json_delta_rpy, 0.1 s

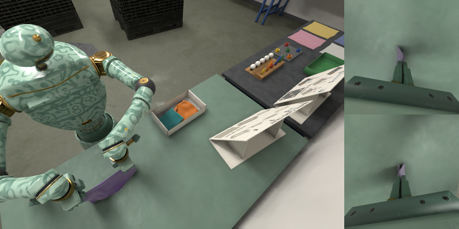R 590 -117 121, -1 0 -100, -100 -1 1, 2. L 589 86 122, 0 0 -100, 100 2 0, 2. Base. Camera 872 117 818, -45 34 -82, 59 80 0

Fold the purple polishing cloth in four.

{"right": {"position": {"x": 2.5, "y": -0.2, "z": 4.8}}, "left": {"position": {"x": 2.3, "y": 0.4, "z": 4.3}, "grip": 0.01}}
